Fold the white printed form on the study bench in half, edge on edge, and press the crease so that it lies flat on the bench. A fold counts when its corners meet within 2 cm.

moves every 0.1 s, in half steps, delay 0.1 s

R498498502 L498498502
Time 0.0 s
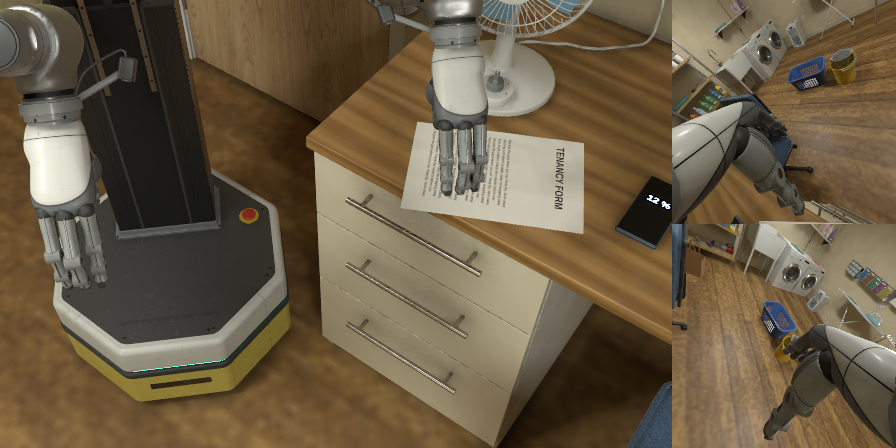C550 R427684403500600500512500401104t509490633i525612635m507613635r489613631e336635422 L535695446500600500488500599104t509510633i525388635m506387635r489387631e522691544

Li499500500m500502500
Li497500500m499521498r500511501
Li494500500m499547484r499545493
Li493500500m500558458r499563468
Lm501542454r500554443
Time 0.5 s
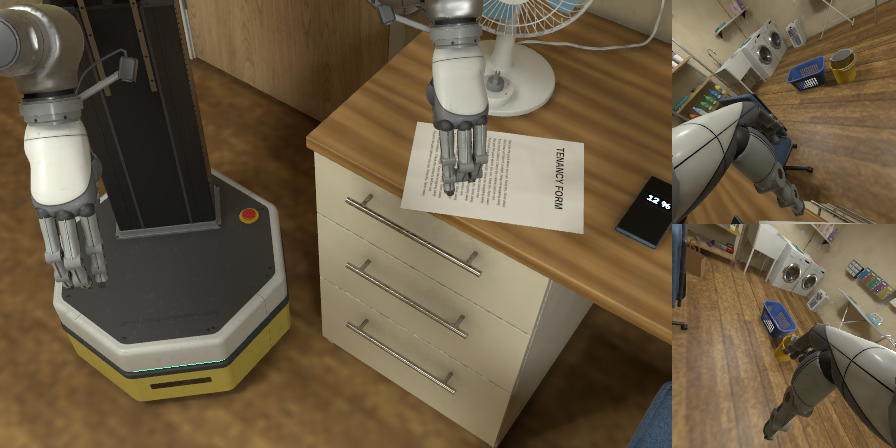C550 R427684403500600500512500401104t509490633i525612635m507613635r489613631e336635422 L535695446500600500488500599088t509510633i520388635m505423627r488417629e522691544

Li497500500m501518467r501525449
hold
Lm500502493
Lm500500495
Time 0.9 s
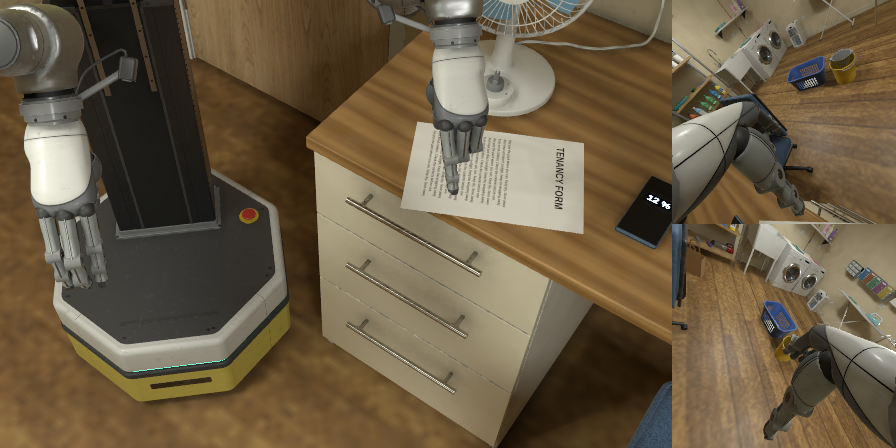C550 R427684403500600500512500401104t509490633i525612635m507613635r489613631e336635422 L535695446500600500488500599073t509510633i516388634m506453586r489457573e522691544

Rt501505501i500504499m500501500 Lr500500499
Rt504527505i501516493m500510499r500504499
Rt511565500i503531482m499525495r498513496
Rt517593479i504536474m499537487r495532484
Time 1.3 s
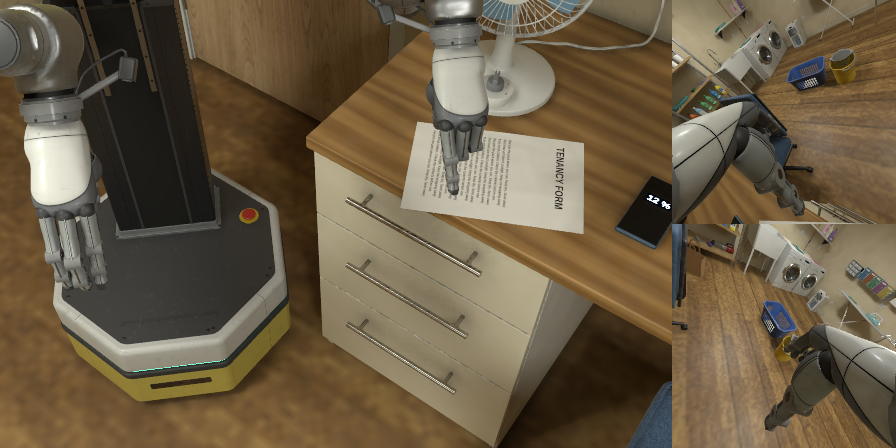C550 R427684403500600500512500401099t511505637i525621631m507619635r489615631e336635422 L535695446500600500488500599074t509510633i516388634m506453581r489456571e522691544

Rt517586466i503526478m498539478r494532482
Ri501512488m499522485r494528479
Ri500506494m499510491r497510492
Rt502508491i501503496m500502499
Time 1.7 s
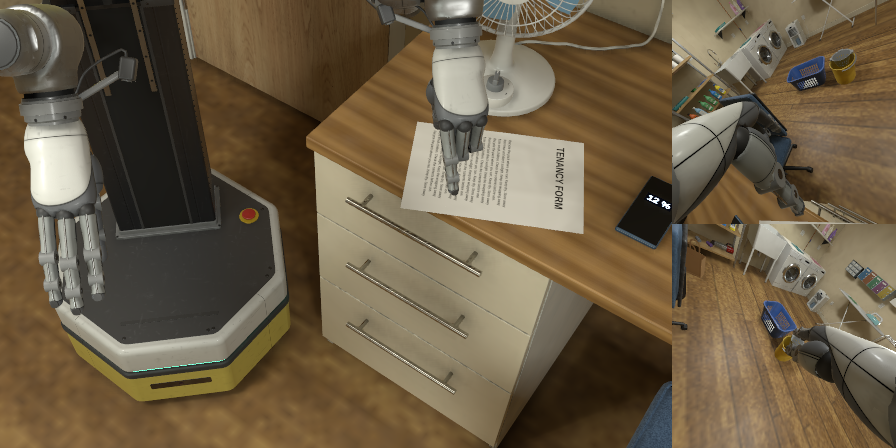C550 R427684403500600500512500401039t529599607i528650611m505660615r482653610e336635422 L535695446500600500488500599074t509510633i516388634m506453581r489456571e522691544

Rt500501497i502494505m500475516r501487510
Rt499495499i503485513m500413515r504434521
Rt497485501i503480515m501386473r507394489
Rt497484503i501479512m501416440r507407445
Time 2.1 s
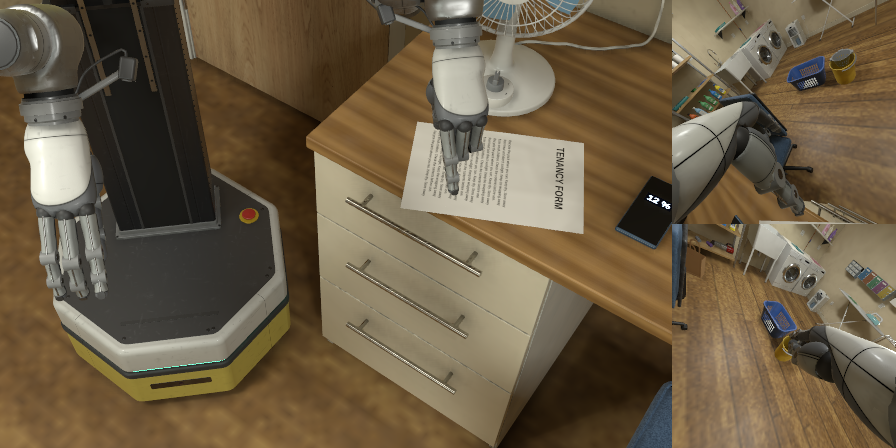C550 R427684403500600500512500401003t530601602i530638621m505601636r484611630e336635422 L535695446500600500488500599074t509510633i516388634m506453581r489456571e522691544

Rt498488502i500485507m501467445r504453438
Rt499494500i500493502
Ri500495501m500500494
Ri501502498m500500497r500501495
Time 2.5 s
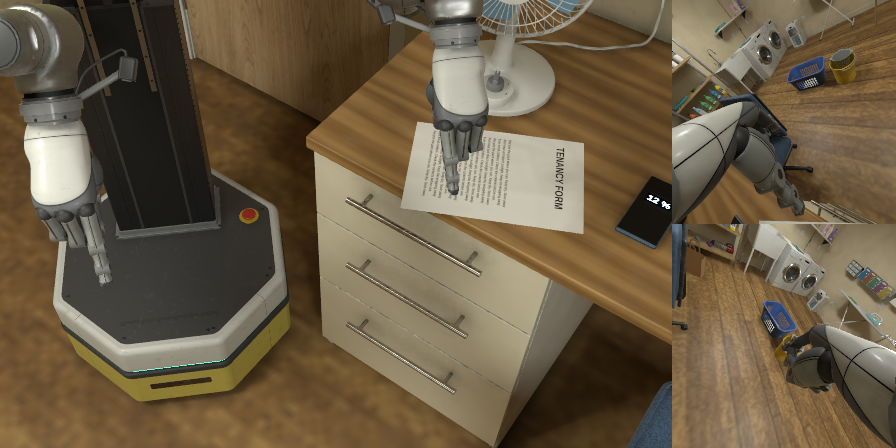C550 R427684403500600500512500401000t527586603i530616634m506543576r489539568e336635422 L535695446500600500488500599074t509510633i516388634m506453581r489456571e522691544

Ri501504497
Rt500500499i501506497m500500497r500501497
Ri500505497
Rt500500499i500504497
Rt500500499i500504497m501500497
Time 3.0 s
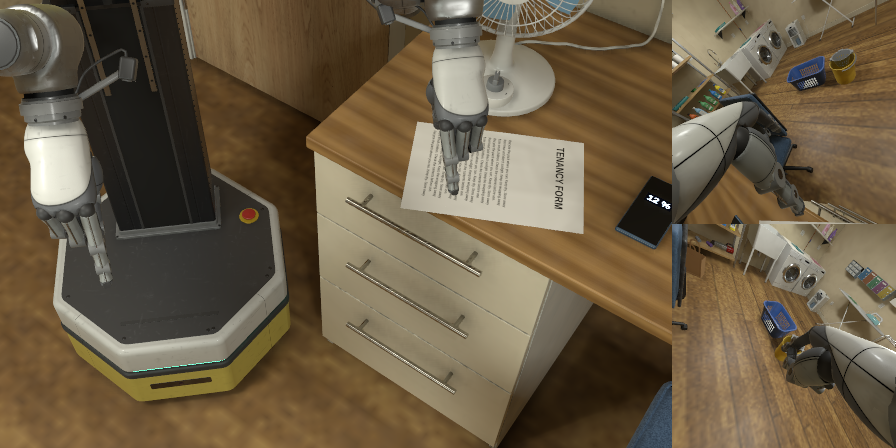C550 R427684403500600500512500401000t527585603i530615634m505543573r489541564e336635422 L535695446500600500488500599074t509510633i516388634m506453581r489456571e522691544

Ri501504497
Ri501504497
Ri501504497m500500497
Ri501504497 L496498503500498498500
Ri500504497 L499508515496490493500
Ri500504497 L503520526495478485500
R496498503i500504497m500500498 L504526532496472480500
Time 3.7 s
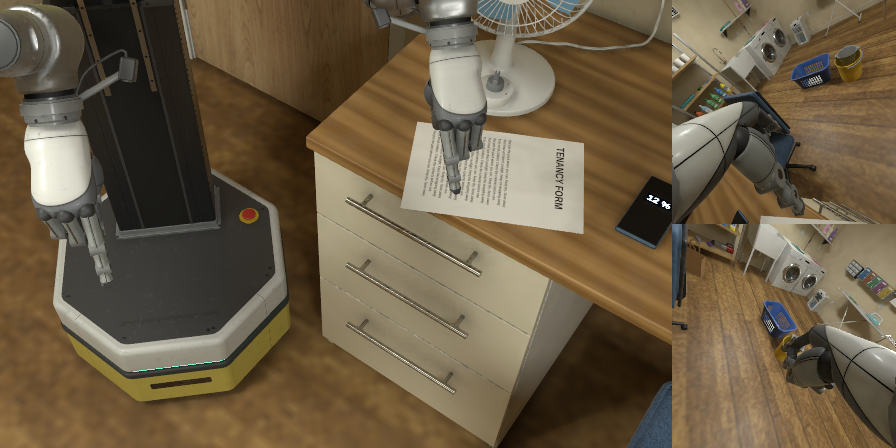C550 R427684403500600500512500401000t527585603i530615634m506544572r489541564e336635422 L536697448504600499482501598074t509510633i516388634m506453581r489456571e520692545

Ri501504497 L505528534496472478500
Ri501504497m500500498 L505528534498470480500
Ri501504497 L506526531500470482500
Ri501504497 L510528531500470482500
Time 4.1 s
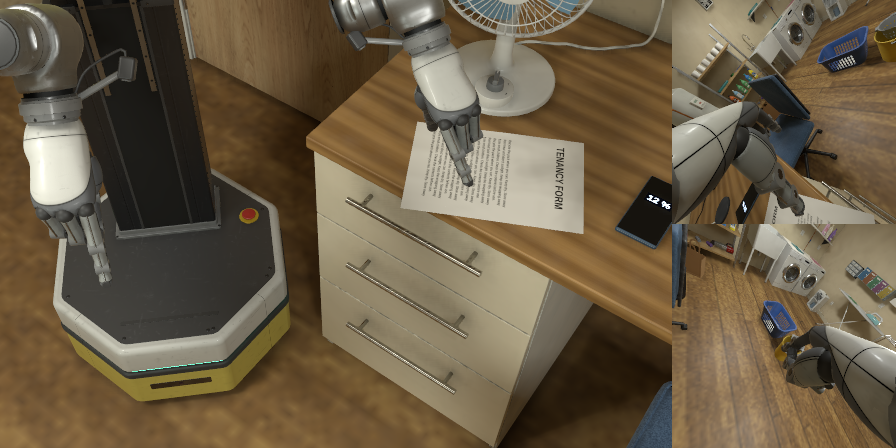C550 R427684403500600500512500401000t527585603i531615634m505544571r489541564e336635422 L538703455518598499461508592074t509510633i516388634m506453581r489456571e510698553

Ri500504497 L512528530501468484500
Ri500504497 L510528531501468485500
Ri500504497 L512528528503468485500
Ri501504497 L516528529503466487500
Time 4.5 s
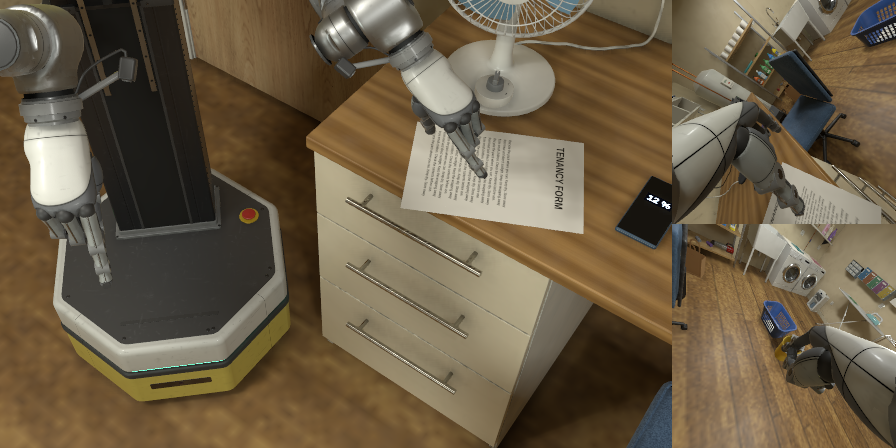C550 R427684403500600500512500401000t527585603i530615634m505544571r489541564e336635422 L542710462529595505442513580074t509510633i516388634m506453581r489456571e500703556

Ri501504497 L516528529504466489500
Ri501504497 L518528529504466489500
Ri500504497 L520528529504466491500
Ri500504497 L522528528505466493500
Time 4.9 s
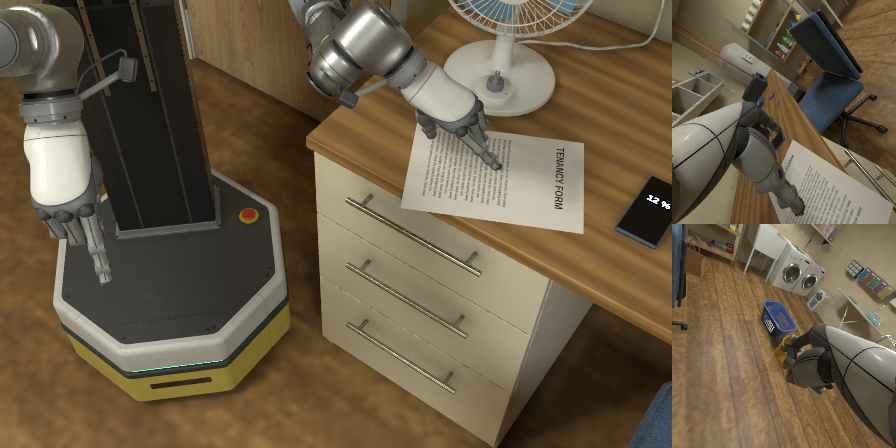C550 R427684403500600500512500401000t527585603i531615634m505544571r489541564e336635422 L546715467534593515426517565074t509510633i516388634m506453581r489456571e491707555

Ri500504497 L524526528503466495500
Ri501504497 L526526527502464498500
Ri501504497 L528526527502464500500
Ri501504497 L530526527500466500500e498504472
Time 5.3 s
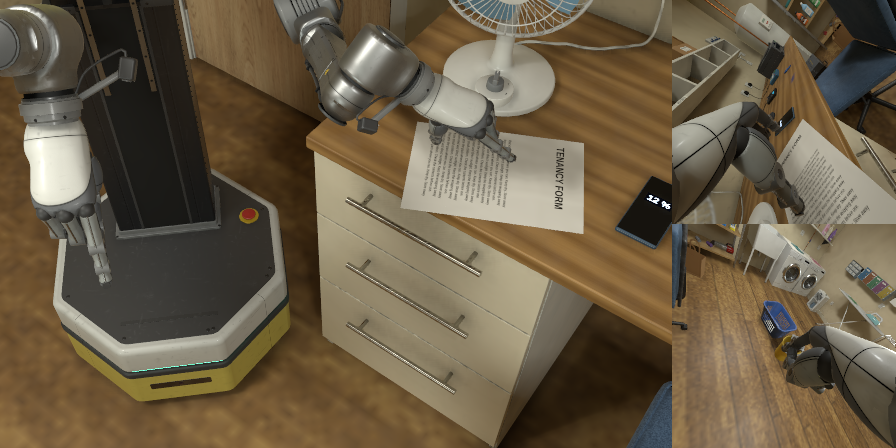C550 R427684403500600500512500401000t527585603i530615634m505544571r489541564e336635422 L552722475530592526410518541074t509510633i516388634m506453581r489456571e486709550

Ri501504497 L534526526498466500500e503502473
Ri500504497 L536524525495466503500e502502469
Ri500504497 L536522525493466506500e504502469
Ri500504497 L536520525491466506500
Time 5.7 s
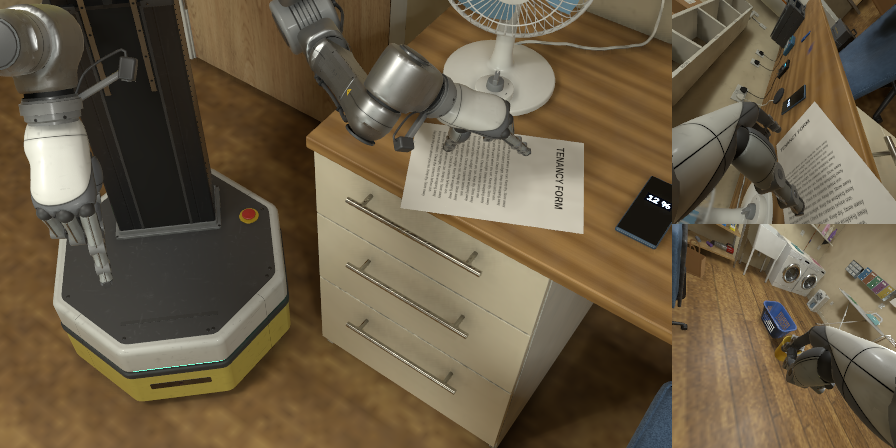C550 R427684403500600500512500401000t527585603i531614634m505544571r489541564e336635422 L559728480522593531403517519074t509510633i516388634m506453581r489456571e486710545

Ri501504497 L538520525491468504500
Ri501504497 L539520523487468505500
Ri501504497 L539518523485470505500
Ri501504497 L539516521482470504500
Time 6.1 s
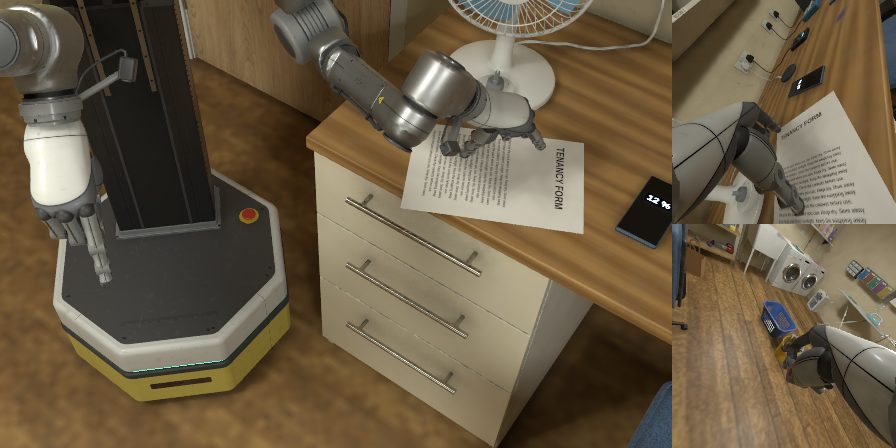C550 R427684403500600500512500401000t527585603i531615634m505544571r489541564e336635422 L568734485508596526401511489074t509510633i516388634m506453581r489456571e487710538

Ri500504497 L539516521482470504500
Ri500504497 L539514521480472502500
Ri500504497 L539512519478474500500
Ri501504497 L536510517478474500500
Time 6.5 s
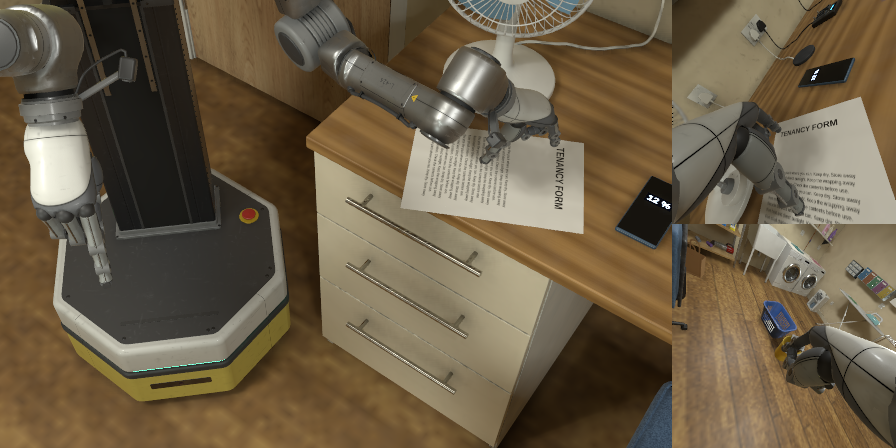C550 R427684403500600500512500401000t527585603i530615634m505544571r489541564e336635422 L577738489501599513406505467074t509510633i516388634m506453581r489456571e489710533

Ri501504497 L534510516479476498500
Ri501504497 L523506512485484499500
Ri500504497
Ri500504497
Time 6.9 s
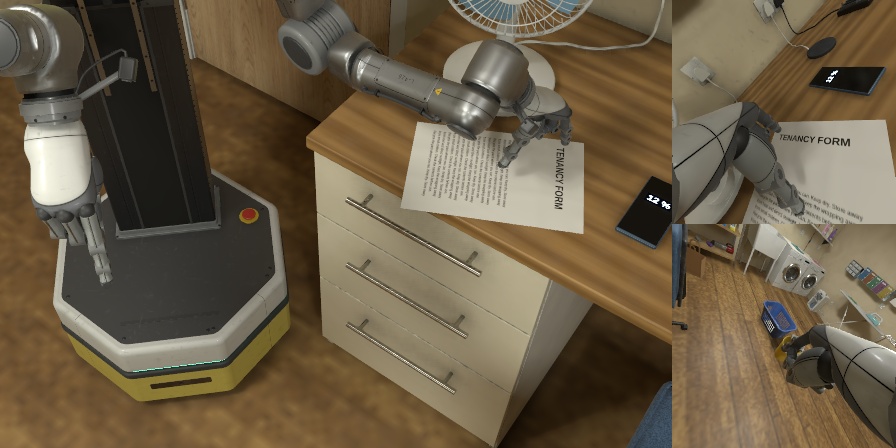C550 R427684403500600500512500401000t527585603i531615634m505544571r489541564e336635422 L583741491499600499412499453074t509510633i516388634m506453581r489456571e491709530

Ri500504497
Ri501504497
Ri501504497
Ri501504497
Ri501504497 L496494503
Ri500504497
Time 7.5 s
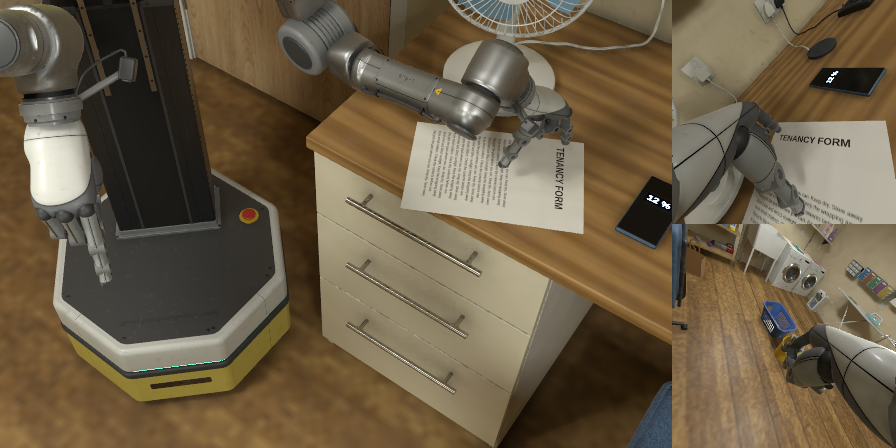C550 R427684403500600500512500401000t527585603i531615634m505544571r489541564e336635422 L583740491500600500412500453074t509510633i516388634m506453581r489456571e491709530

Ri500504497
Ri500504497
Ri501504497
Ri501504497
Ri501504497
Ri501504497
Ri500504497
Ri500504497
Ri500504497
Ri501504497
Ri501504497
Ri501504497
Ri500504497
Ri500504497
Ri500504497
Ri501504497
Ri501504497
Ri501504497
Ri501504497
Ri500504497
Ri500504497
Ri500504497
Ri501504497
Ri501504497
Ri501504497
Ri501504497
Ri500504497
Ri500504497
Ri500504497
Ri501504497
Ri501504497
Ri501504497
Ri500504497
Ri500504497
Ri500504497
Ri501504497
Ri501504497
Ri501504497
Ri501504497
Ri500504497
Ri500504497
Ri500504497
Ri501504497
Ri501504497 L498500502
Ri501504497 L502516500
Ri501504497 L503538495500500498500e502500502
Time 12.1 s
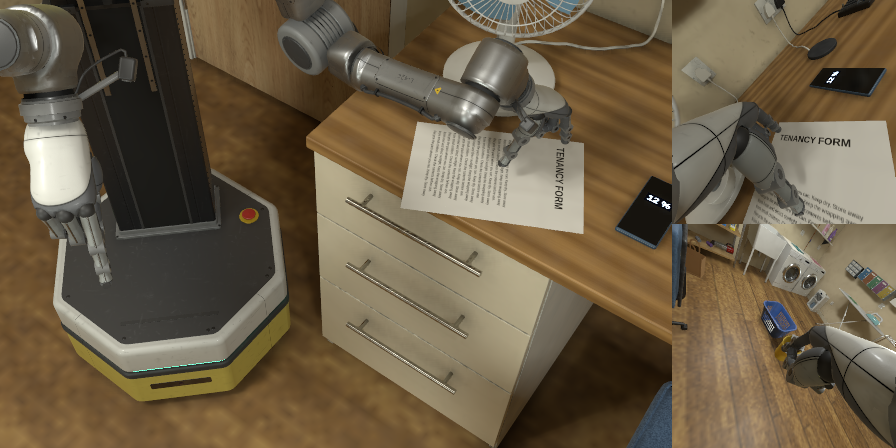C550 R427684403500600500512500401000t527585603i531615634m505544571r489541564e336635422 L583740491500600500412500453074t509510633i516388634m506453581r489456571e491709530

Ri500504497 L503538495
Ri500504497 L500524500
Ri500504497 L498514500
Ri501504497 L498514502
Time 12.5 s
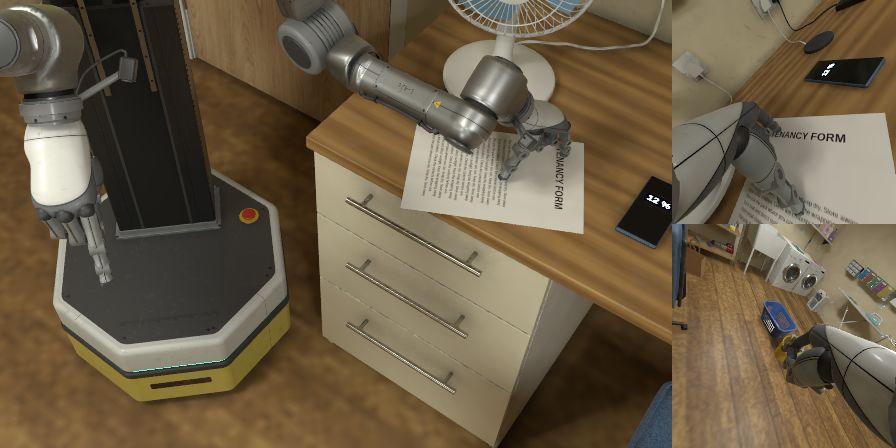C550 R427684403500600500512500401000t527585603i530615634m505544571r489541564e336635422 L584747490500600500412500453074t509510633i516388634m506453581r489456571e491709531

Ri501504497 L498508502
Ri501504497
Ri500504497 L498508502502500500500
Ri500504497
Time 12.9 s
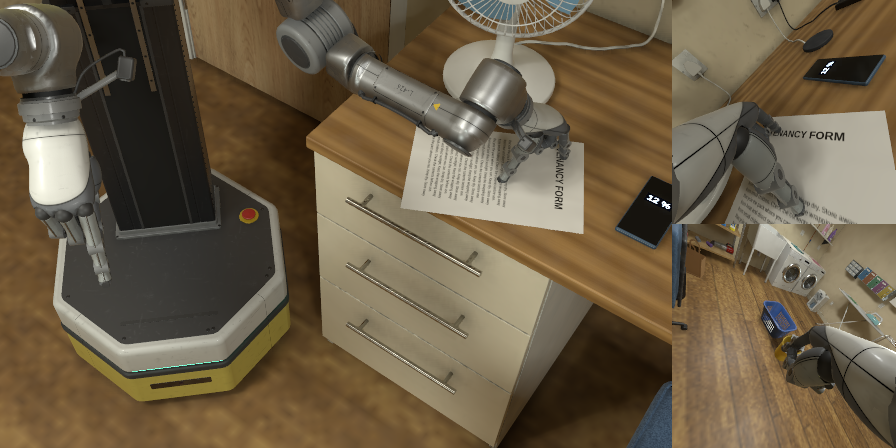C550 R427684403500600500512500401000t527585603i531615634m505544571r489541564e336635422 L584749490501600499412500453074t509511633i516388634m506453581r489456571e491709531

Ri500504497 L496506501
Ri501504497
Ri501504497 Lt500499501
Ri501504497
Ri501504497
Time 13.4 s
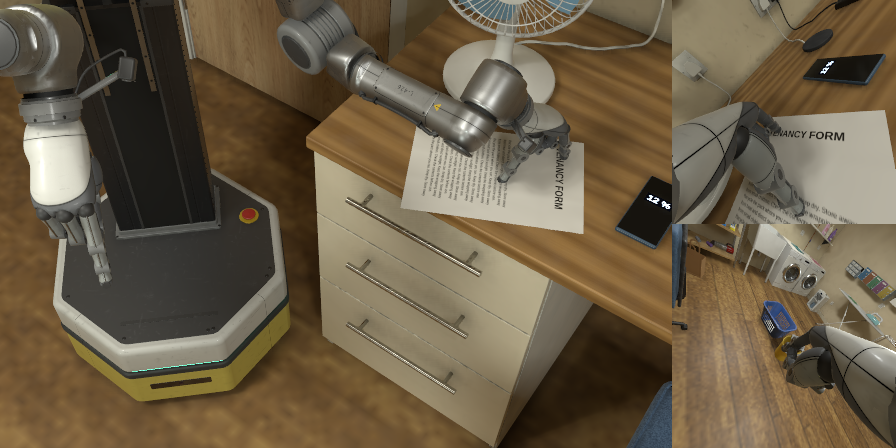C550 R427684403500600500512500401000t527585603i531615634m505544571r489541564e336635422 L584749490500600500412500453074t509511633i516388634m506453581r489456571e491709531

Ri500504497 L484506503500504498500i501500500
Ri500504497 L470504504500510498500
Ri500504497 L457504501502520500500i501500500
Ri501504497 L450504496502530500500e474506550
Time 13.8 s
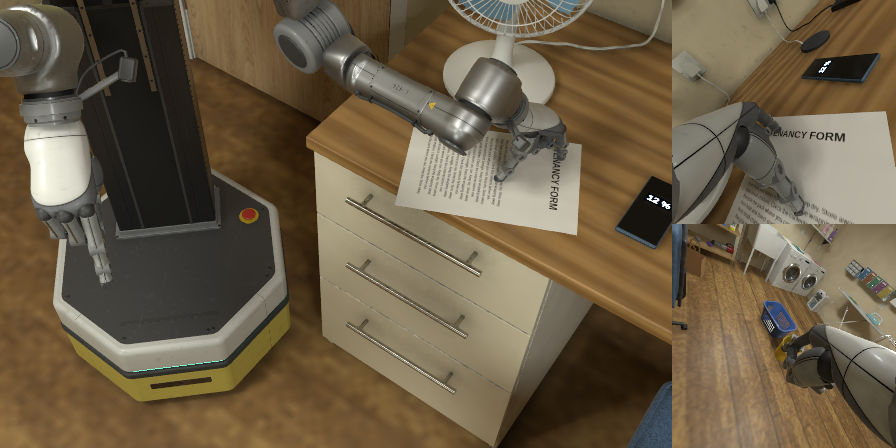C550 R427684403500600500512500401000t527585603i530615634m505544571r489541564e336635422 L581749490501600499410500456073t509510633i517388634m506453581r489456571e488710533

Ri501504497 L451504492500534498500e487500568
Ri501504497 L455504491500536498500e491498565
Ri501504497 L457504490500538500500i499500500
Ri500504497 L459504490500538500500
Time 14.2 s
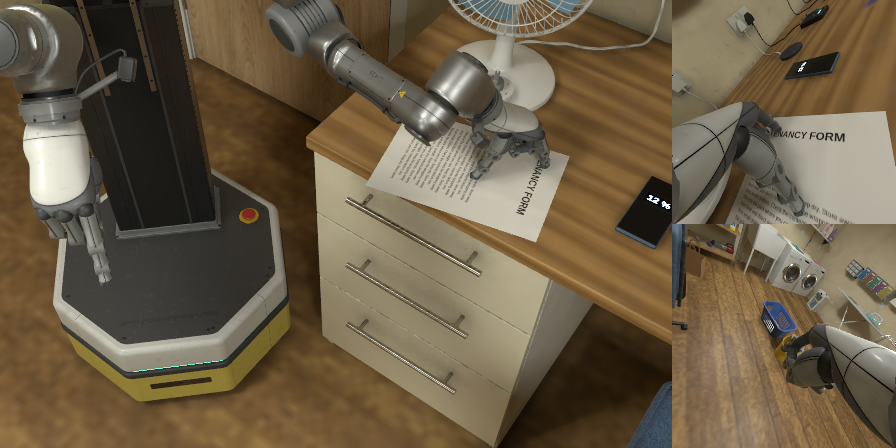C550 R427684403500600500512500401000t527585603i531615634m505544571r489541564e336635422 L572749488501600500402501479073t509510633i517388634m506453581r489456571e485710545

Ri500504497 L456504493500536498500
Ri500504497 L452504494500536498500t500500499
Ri501504497 L450504494500536500500t500502499
Ri501504497 L452504494500536500500t500503498
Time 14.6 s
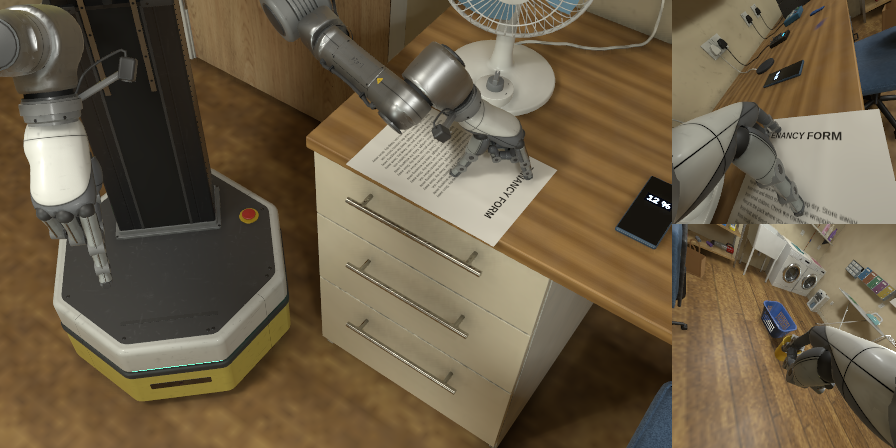C550 R427684403500600500512500401000t527585603i530615634m505544571r489541564e336635422 L563749486501600500400501506074t509510633i516388634m506453581r489456571e481710555

Ri501504497 L450504494498538498500t499504498
Ri500504497 L448504494498538500500e494486552
Ri500504497 L448502494500536500500t500502499i501500500e500484549
Ri500504497 L450502496500534500500
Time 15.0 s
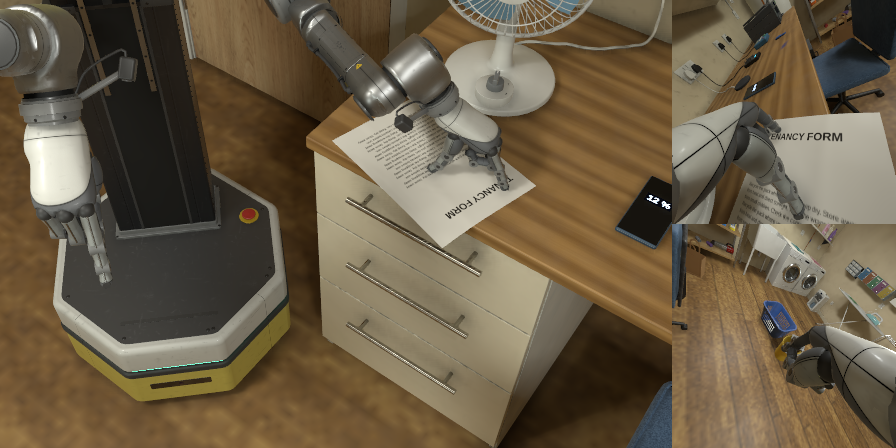C550 R427684403500600500512500401000t527585603i531615634m505544571r489541564e336635422 L553749484501600500406501533077t509513631i516387634m506453581r489456571e479707565

Ri501504497 L453502497498530500500
Ri501504497 L457502499498526502500
Ri501504497 L469502500498518502500
Ri501504497 Li501502501
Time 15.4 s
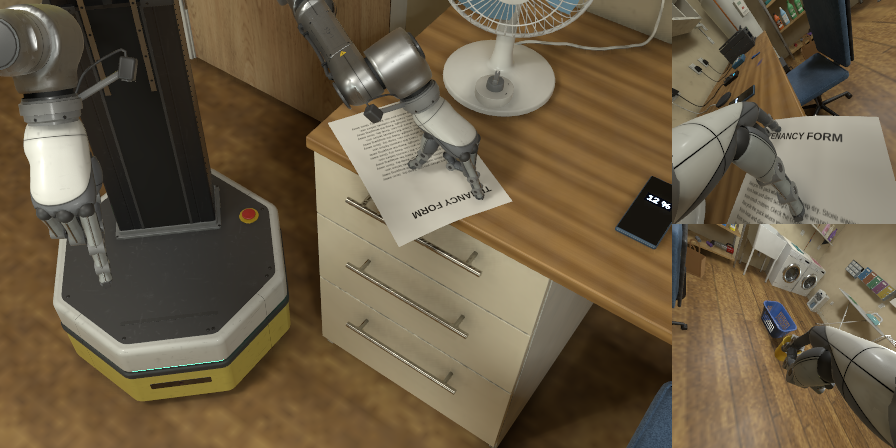C550 R427684403500600500512500401000t527585603i530615634m505544571r489541564e336635422 L545749483501600500414501551077t508514630i516387634m506453581r489456571e479704574

Ri500504497
Ri500504497 Lt500501500
R498500502i500504497 L496500503500500500500
R506526511505490495500i501504497 L496482501507504494500i501502500
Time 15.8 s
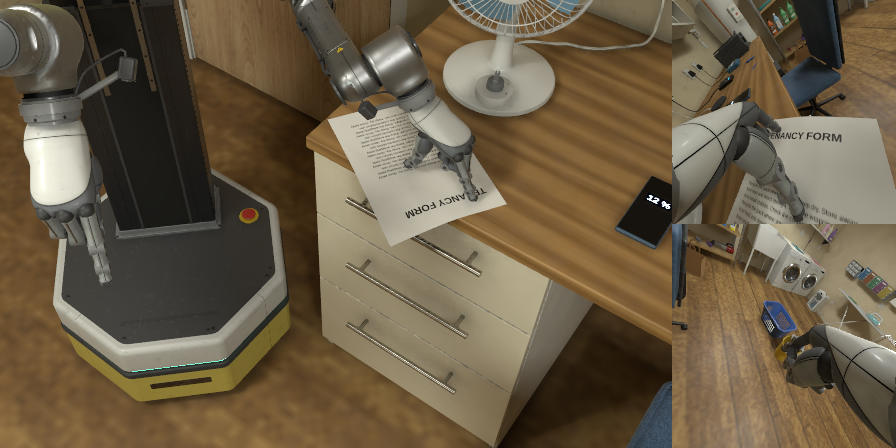C550 R427684403500600500512500401000t527585603i530615634m505544571r489541564e336635422 L542749483501600499417501556077t508514630i516387634m506453581r489456571e479704575

R519560523513478491500i501504497 L496458499516508489500t500498502i500503501
R524578528514470489500i501504497 L495454495522512485500t501492503i499503501
R525582532514468487500i501504497e484562522 L494468493525514483500t501491503i499506501
R527582533514468487500i500504497e488562523 L494480493527516482500t502490501i500509500
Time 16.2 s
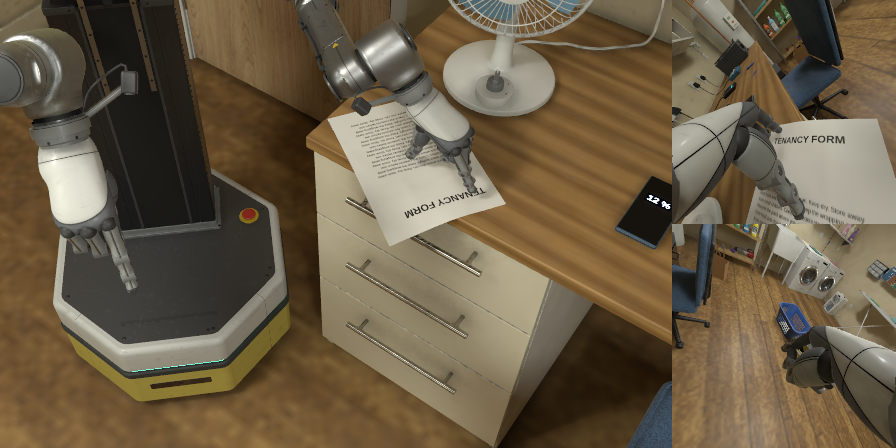C550 R430693406503600506523505403000t527585603i531615634m505544571r489541564e334642424 L542744483507600507419502559075t508513632i517389635m506453581r489456571e483703574

R528580535514470487500i500504497e493560524 L496486491527516482500t501491501i500510500
R530580539512468487500i500504497 L496490489527514482500t501493500i500510499
R532580545509468486500i501504497 L496492489527514482500t500500499i500510500
R532578548507468484500i501504497 L495492487527516482500t498512498i500511500
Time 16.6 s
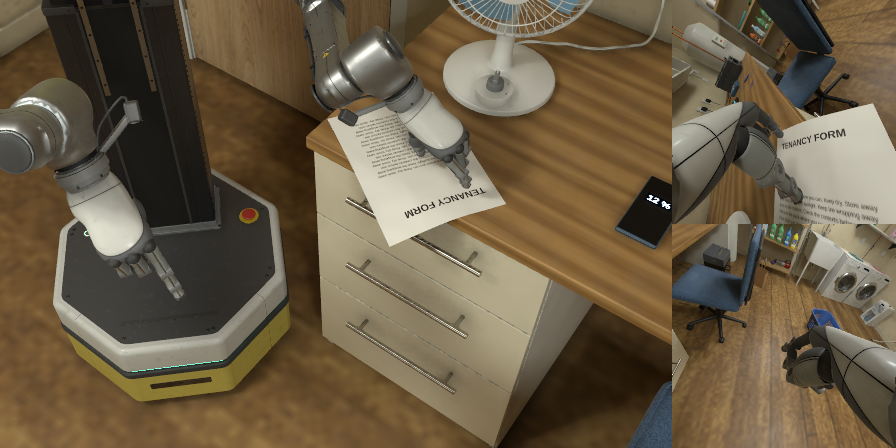C550 R437711414508598518546512412000t527585603i530615634m505544571r489541564e333655429 L542740481522594525427499568057t510500636i516401635m506453581r489456571e489703569

R533576552507468484500i501504497 L495494487529518484500i500511500
R538570557503468485500i500504497 L494494483530518486500t499507499i500511500
R540566563499468484500i500504497 L496494480528516488500i500511500e537496462
R541562571496468482500i500504497 L497496476528516488500t500495501i500502500
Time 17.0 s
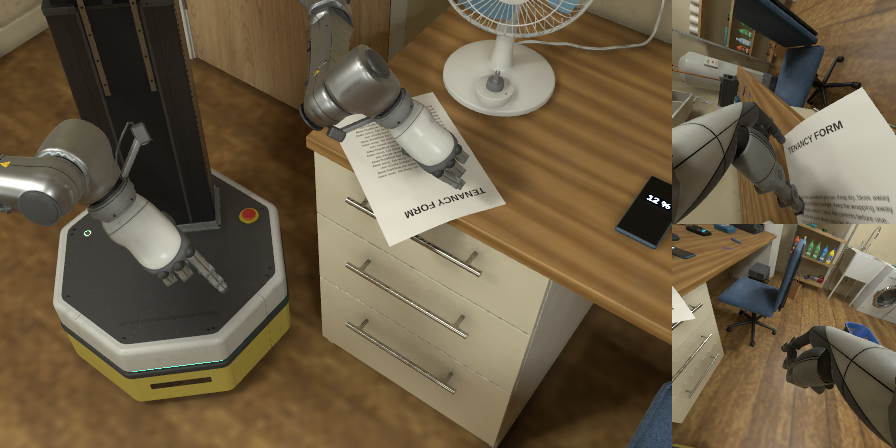C550 R446729426513596526570510429000t527585603i531615634m505544571r489541564e335665434 L542738478540582542437492577059t509510633i516416635m506453581r489456571e495703563

R540556577494468483500i501504497e522548530 L496496470528518488500t501481503i501512498m500500498r500500498
R542548583492470483500i501504497e525546532 L495496466529518490500t501497500i500502500m501500500r501500500
R542542585488470482500i501504497e527540531 L497496466531516492500t500498499i499503500r500500501
R542536587486472480500i501504497 L499496465532516496500t500501499i499499501m500500501r500500501
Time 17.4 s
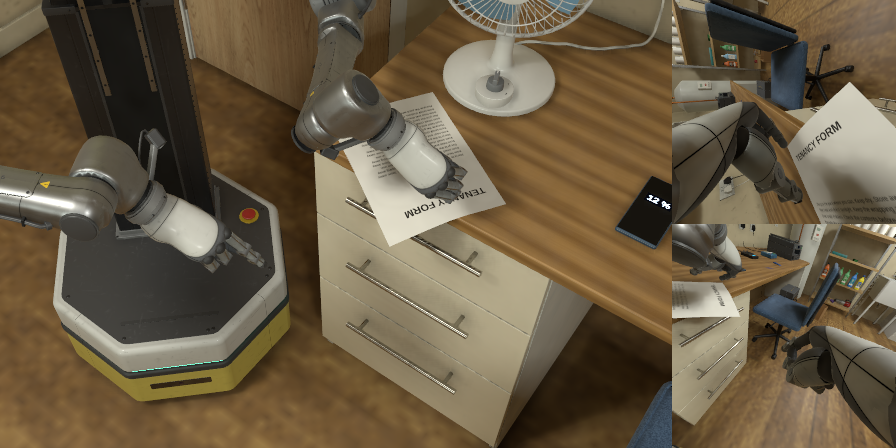C550 R456742442518595527585499447000t527585603i531615634m505544571r489541564e341675440 L542737472553567552446479582042t511498635i517426635m507453579r489456570e502703553

R541530590484474481500i500504497 L499500464531518500500t501494499
R542524594481476479500i500504497 L499504464529516504500t502491500
R542520594481478479500i500504497 L501506463530514506500t502490500
R540516594482478481500i501504497 L501510463530514508500t502490500
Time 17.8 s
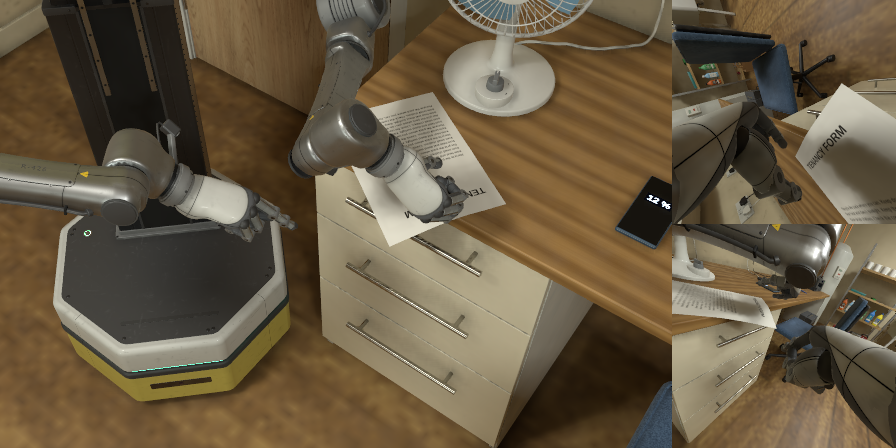C550 R466749461527594519592481467000t527585603i530615634m505544571r489541564e346683448 L543737464561553559456460580041t511496634i516425636m507453580r489456571e507702540

R540514594480478480500i501504497 L501516463531514510500t502489500
R539510592480478480500i501504497 L500524469531514512500t502489500
R538510594480480480500i501504497 L499530476531512512500t502489500
R538508594478480480500i500504497 L492544481529512512500t500496500i500504499
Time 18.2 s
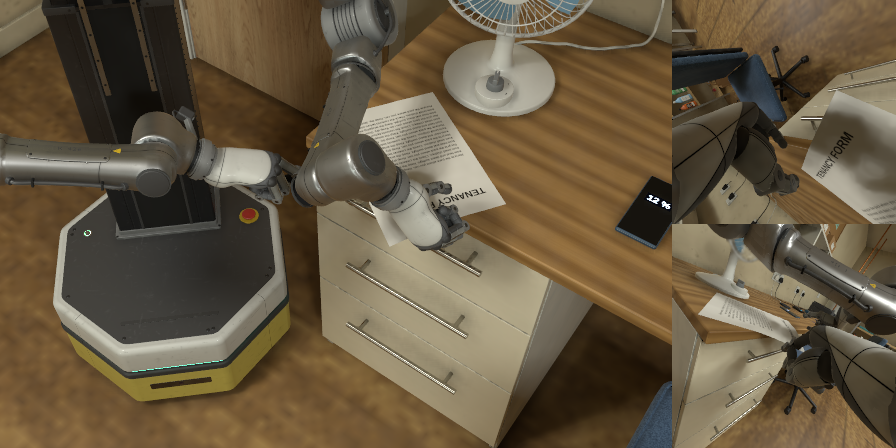C550 R476752481538592511592463487000t527585603i531615634m505544571r489541564e352692458 L544740457564542564468439572028t513483634i516425636m507453580r489456571e509700527

R535506591478480482500i500504497 L487558486525510513500t501484497i503518495m500500498r500500498
R523502561487486486500i500504497 L489544494514506509500t500500501i500499500m500499500r500501500
R509500523i501504497 L494516499t500498500i499495501m500500501r500500501
Ri501504497 Lm500500501r500500501
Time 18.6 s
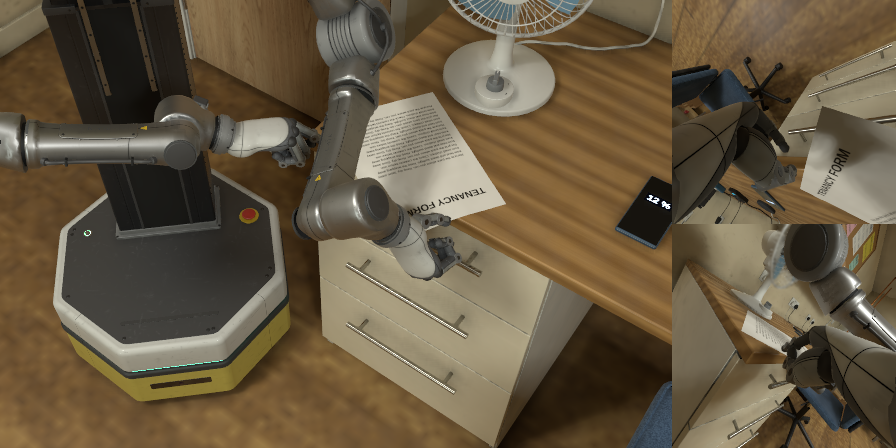C550 R484754499549587503587451505000t527585603i530615634m505544571r489541564e358699469 L542751454565534567478424561010t515471633i518435633m507453579r489457570e507700518

R496498501500500500500i501504497
Ri500504497 L498496502500500500500
Ri500504497
Ri500504497
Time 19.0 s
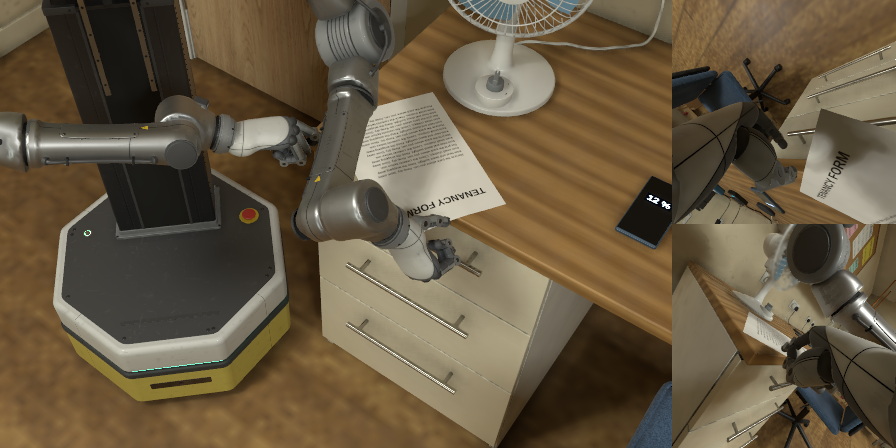C550 R484754499549587503587451506000t527585603i530615634m505544571r489541564e358699469 L542751454565535567478424561018t515474634i516426635m507453580r489457571e507700518

Ri501504497
Ri501504497
Ri501504497
R496498503i501504497
Ri500504497
Ri500504497
Ri500504497
R507500505i501504497 L497498505t500499500i500502500
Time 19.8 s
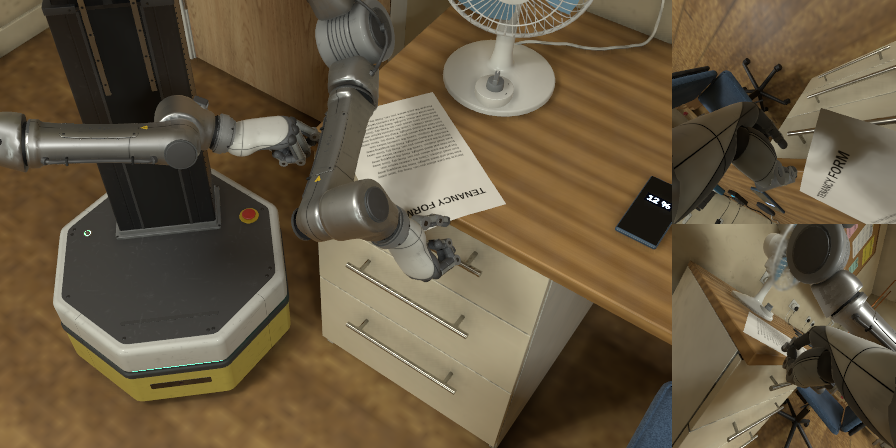C550 R484754499549587504587451506000t527585603i530615634m505544571r489541564e358699469 L542751454565535567478424561018t515474634i516426635m507453580r489457571e507700518

R527504511i501504497 L493500518t500498500
R534510516i501504497 L490500529t500501500i499500500
R521514512i501504497 L486498533t500498501i499502500
R503514505i500504497 L486498533500500500500t501497501i500504500
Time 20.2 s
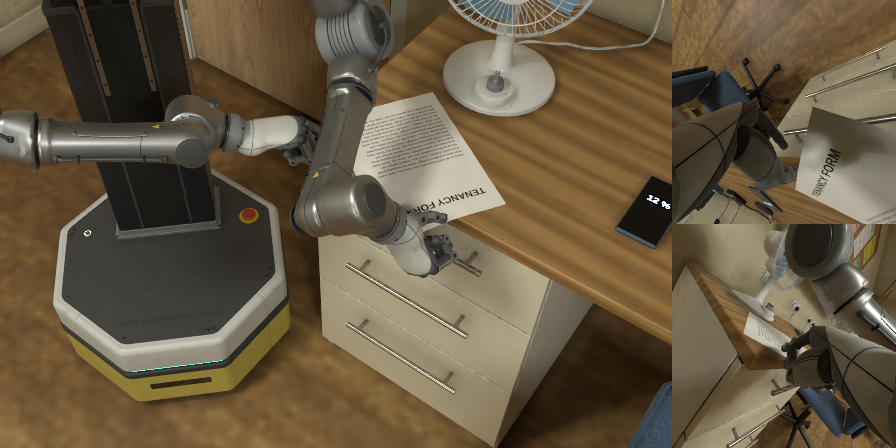C550 R488755500549587504587451506000t527585603i531615634m505544571r489541564e363699471 L541751456565535567478424561016t515472634i517427635m507453580r489457571e507701522

R496512501i500504497 L486498531
R496512499i500504497 L489498527t500499500i500501500
R498510500i501503497 L495500515t501494499i501505499m500500499r500500499
Lt501497500i500501500m500500501r500499500
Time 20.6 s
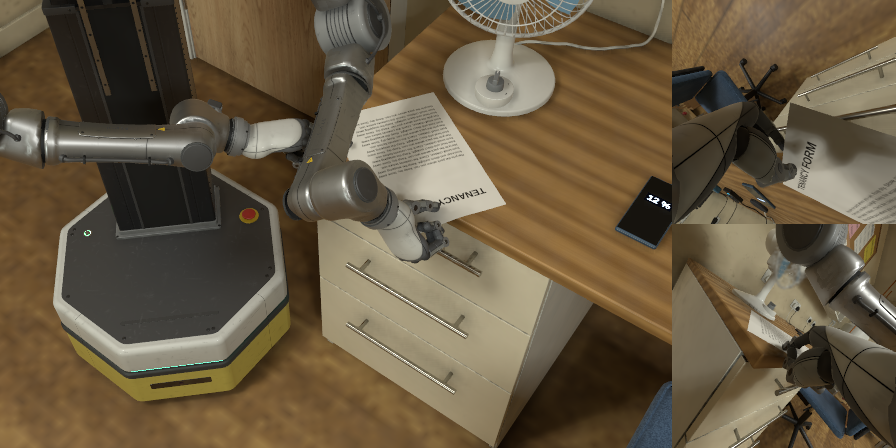C550 R489757501550587504586450506000t527585602i531618633m505544571r489541564e364699472 L538751463566535567479424561012t515470635i516430635m507453580r489457571e506702528

Ri501501497 Lt500496499i500503499m500500499r500500499
Ri500498498 Lt500501500i499498500m500500501r500500501
Ri500497500 Lt500498500i500502500
Ri499496501 Lt500497501i500502501
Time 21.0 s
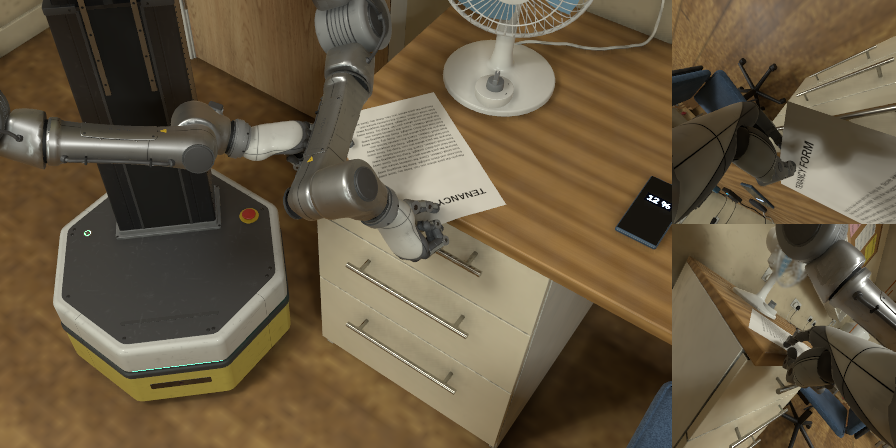C550 R489759501549587504587450506000t527585602i532622629m505544570r489541564e364699473 L538752464565535567479424561007t516466634i517433635m507453580r489456571e506702528

R498498500
Ri499497502 Lt501496500i501504500
Ri500496502 Lt501494500i501505500
Ri500496503 Li501505500
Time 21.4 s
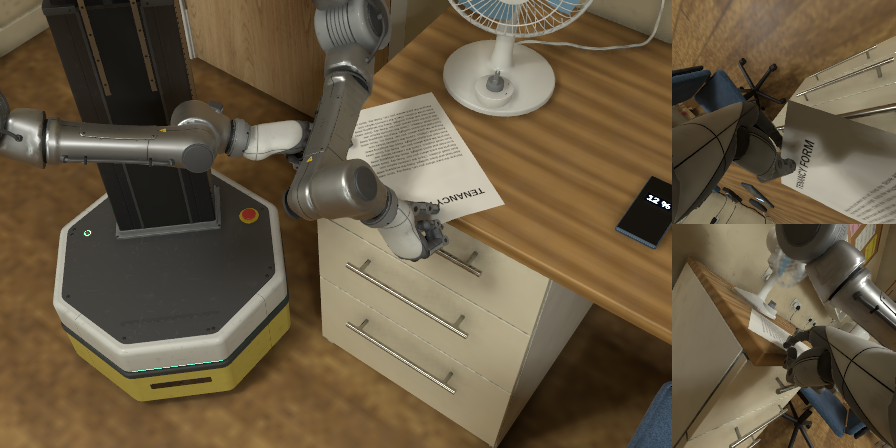C550 R489759501549587504587450506000t527585602i531620629m505544570r489541564e364699473 L538752464565535567479424561004t516464635i517434636m507453580r489456572e506702528

Ri500499501 Lt501495500i500505500
Ri500498501 Lt501495500i500505500
Ri499495502 Lt501495500i500505500
Lt501495500i501506499
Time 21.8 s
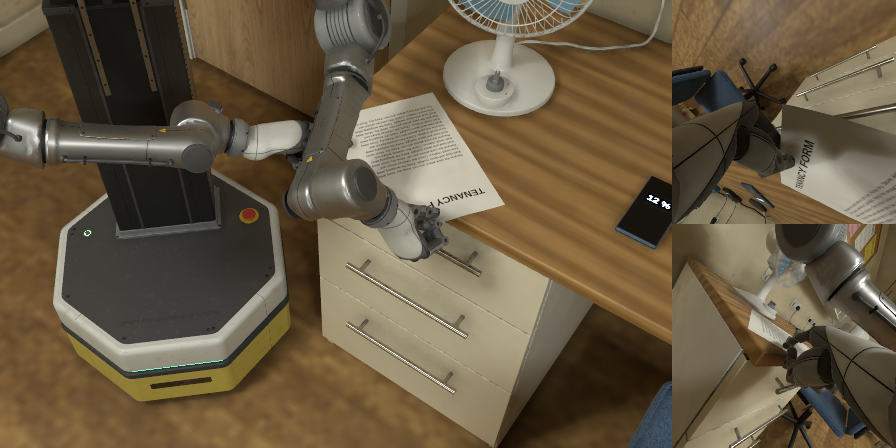C550 R489758501550587504587450506000t527585602i532620630m505544570r489541564e364699473 L538752464565535567479424561000t517457635i517441636m507453580r489456572e506702528

Lt501493499i501507498
Ri499494502 Lt501495498i501505498
Lt501491497i501510497m500500498r500500498
Ri499494503 Lt501488496i502512496m500500496r500500497
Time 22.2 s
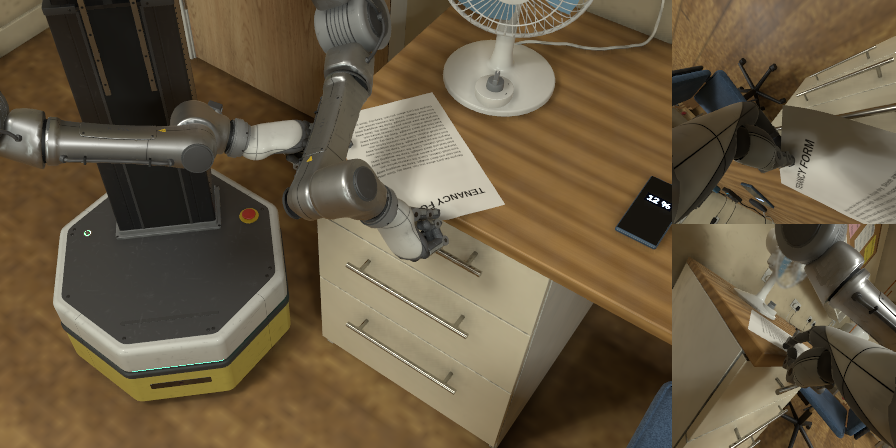C550 R489758501550587504586450506000t527585602i531619630m505544570r489541564e364699473 L538752464565535567479424561000t517456635i518442636m507453580r489456572e506702528

Lt501488496r500500497
Lt502487496m500500496r500500497
Lt501488496m500500497r500500497
Lt501488496m500500497r500500497
